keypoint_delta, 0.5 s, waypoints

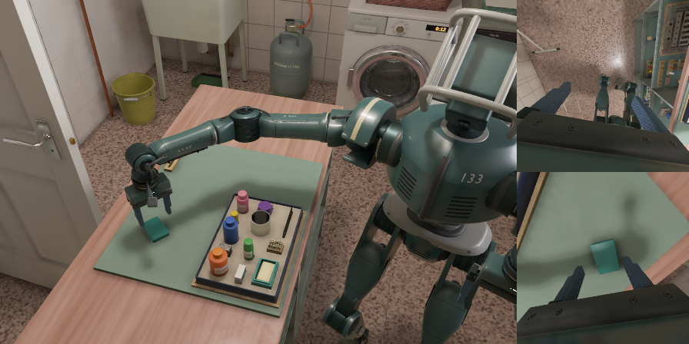R -292 944 848, 1 100 -1, -83 0 -56, 70. L 423 746 429, 0 100 0, -80 0 60, 110. Base. Camera 1024, 0 68 73, 100 1 0

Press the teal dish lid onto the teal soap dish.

R493523502498500500498499499 L500500500500501500500500500 B500500500
